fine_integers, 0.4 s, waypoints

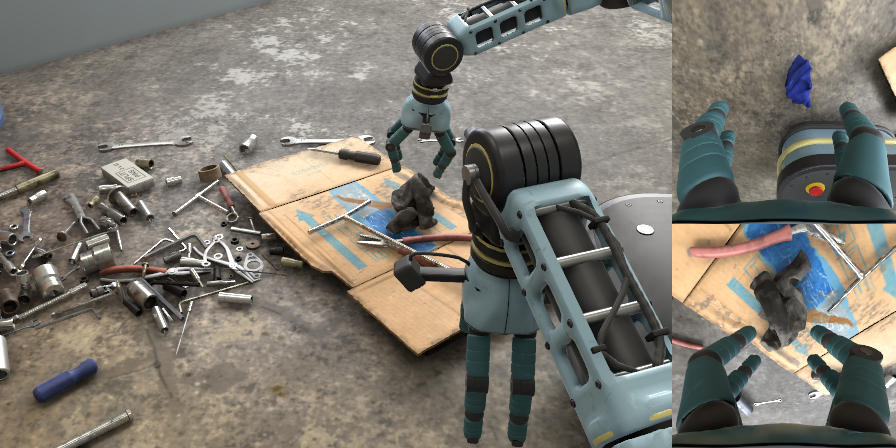R 431 -450 139, 10 -5 -99, 100 -1 10, 56, tips 18 -37 131, 19 35 131, -19 35 131, -19 -35 131. L 360 200 306, 0 0 -100, 0 -100 0, 112, tips 19 66 131, 19 -66 131, -19 -66 131, -19 66 131. Camera 441 682 813, 10 -81 -58, -99 -11 -2
43108,-45021,13876,21613,21287,479,5570,1842,-3652,13143,1857,3538,13106,-1857,3523,13103,-1857,-3544,13113,35998,19974,30559,-31396,-8,41,11170,1857,6606,13107,1857,-6603,13107,-1857,-6603,13107,-1857,6609,13104

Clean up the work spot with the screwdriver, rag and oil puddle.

41979,-45023,18269,21661,21327,445,6171,1843,-3926,13140,1857,3871,13103,-1857,3891,13101,-1857,-3932,13108,35999,19973,30567,-31403,-7,19,11170,1857,6606,13107,1857,-6603,13107,-1857,-6603,13107,-1857,6609,13104
